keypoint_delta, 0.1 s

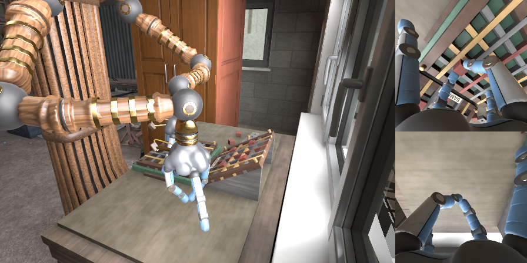R -30 443 571, 0 100 0, 94 0 35, 0, tips 0 -9 178, 131 0 169, 0 7 178, -131 0 169. L -70 453 844, -2 100 1, -90 -2 43, 20, tips 0 20 178, 123 0 175, -1 -20 178, -116 0 177. Base. Camera 531, 0 38 93, 100 1 0

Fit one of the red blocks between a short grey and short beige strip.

R500500500500500500500500500t500503499i500500500m500497499r500500500 L499505499514500494487499507t500476485i506500496m500534476r499500499 B500500500
